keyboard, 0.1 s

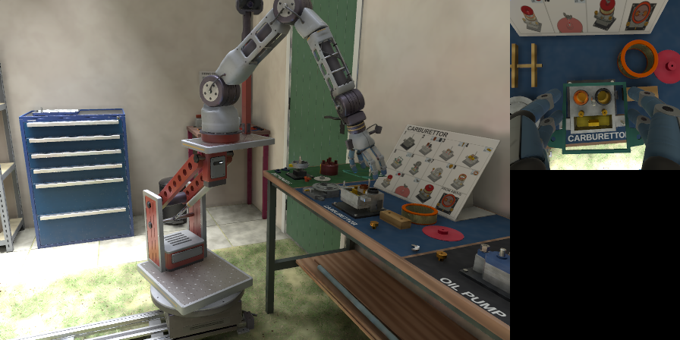R 402 329 1294, 35 93 6, 33 -6 -94, 98, tips 18 -58 147, 18 57 147, -18 58 146, -18 -58 147. Base. Camera 473, 0 25 97, 100 -1 0

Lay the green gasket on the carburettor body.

> a1 f9 i1 l1
